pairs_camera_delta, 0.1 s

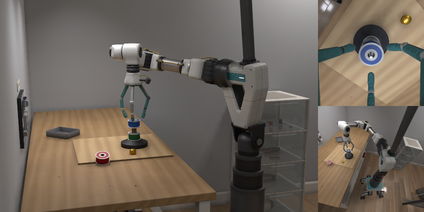R -114 48 1896, 0 98 19, -90 9 -44, 76, tips 0 -44 199, 38 22 200, -39 22 199. Base. Camera 538, -1 -98 -18

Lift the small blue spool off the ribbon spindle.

position x=+1 y=+19 z=+3 rotation rx=-0.1 ry=+0.0 rz=+0.0 grip=-9 thumb thumb_x=+0 thumb_y=+5 thumb_z=+0 index index_x=-4 index_y=-1 index_z=+0 middle middle_x=+3 middle_y=-2 middle_z=+0 | base forward=+0 left=+0 turn_left=+0.0
